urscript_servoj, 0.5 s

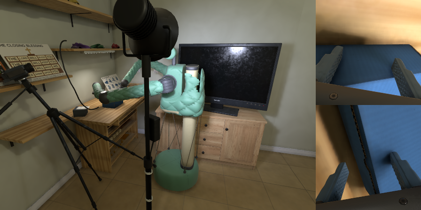R joints 114 30 -125 120 -112 61 7, 717 -53 890, 43 0 -90, 90 0 43, 66. L joints 78 22 -80 74 101 -83 48, 887 -28 860, -21 -37 -91, 1 -93 38, 78. Torso joints 599. Base. Camera -241 1662 1458, 26 -91 -32, -96 -27 0
servoj([1.9828, 0.5152, -2.1770, 2.1028, -1.9554, 1.0617, 0.1257]) # right
rq_move(102) # right
servoj([1.3620, 0.3877, -1.3960, 1.2954, 1.7577, -1.4409, 0.8329]) # left
rq_move(75) # left
set_torso([0.599])
set_base([0.000, 0.000, 0.0000])

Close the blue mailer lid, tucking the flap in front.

servoj([1.9557, 0.5121, -2.1831, 2.0943, -1.9751, 1.0555, 0.1313]) # right
servoj([1.3618, 0.3871, -1.3960, 1.2942, 1.7579, -1.4411, 0.8323]) # left
set_base([0.000, 0.000, 0.0002])
